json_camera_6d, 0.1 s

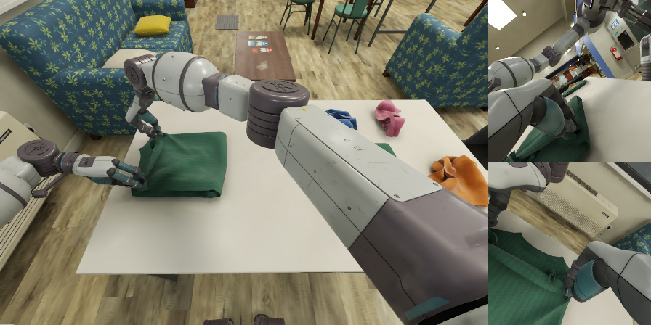R -354 -118 770, 26 55 79, -97 14 22, 0, tips 22 45 154, 30 65 155, 5 63 155. L -352 70 636, 58 47 67, -82 33 47, 0, tips 21 -48 154, 30 -66 156, 6 -65 154. Base. Head 0 55. Camera 1421, 0 -57 -82
{"right": {"position": [-0.354, -0.118, 0.770], "rotation": [-0.003, 0.822, -0.569, -0.966, 0.145, 0.215], "gripper": 0.000, "thumb": [0.022, 0.045, 0.154], "index": [0.030, 0.065, 0.155], "middle": [0.005, 0.063, 0.155]}, "left": {"position": [-0.352, 0.070, 0.636], "rotation": [0.005, 0.820, -0.573, -0.816, 0.334, 0.471], "gripper": 0.000, "thumb": [0.021, -0.048, 0.154], "index": [0.030, -0.066, 0.156], "middle": [0.006, -0.065, 0.154]}, "base": [0.000, 0.000, 0.000], "head": [-0.001, 0.961]}

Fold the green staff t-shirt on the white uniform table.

{"right": {"position": [-0.359, -0.114, 0.776], "rotation": [-0.004, 0.822, -0.569, -0.966, 0.145, 0.215], "gripper": 0.000, "thumb": [0.024, 0.065, 0.147], "index": [0.029, 0.052, 0.151], "middle": [0.006, 0.056, 0.152]}, "left": {"position": [-0.357, 0.074, 0.641], "rotation": [0.005, 0.819, -0.573, -0.816, 0.335, 0.471], "gripper": 0.000, "thumb": [0.023, -0.068, 0.147], "index": [0.029, -0.050, 0.149], "middle": [0.006, -0.060, 0.152]}, "base": [0.000, 0.000, 0.000], "head": [-0.001, 0.959]}
